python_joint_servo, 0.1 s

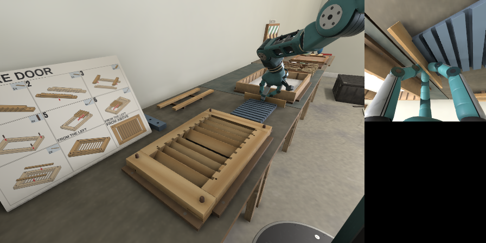R joints 65 28 47 -41 -77 -48, 214 -477 40, 9 -36 -93, 100 3 9, 9, tips 0 -12 153, 14 8 153, -9 5 153. Torso joints 835. Base. Camera 475 393 357, 15 -86 -48, -99 -16 -2
arm.servo_j([1.134, 0.486, 0.817, -0.715, -1.344, -0.831])
arm.gripper.move(0.009)
arm.move_thumb(0.000, -0.012, 0.153)
arm.move_index(0.014, 0.008, 0.153)
arm.move_middle(-0.009, 0.005, 0.153)
torso.move(0.835)
base.move(0.000, 0.000, 0.000)

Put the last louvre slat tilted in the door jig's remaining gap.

arm.servo_j([1.134, 0.485, 0.818, -0.715, -1.345, -0.831])
arm.gripper.move(0.002)
arm.move_thumb(0.000, -0.009, 0.151)
arm.move_index(0.009, 0.005, 0.151)
arm.move_middle(-0.002, 0.002, 0.150)
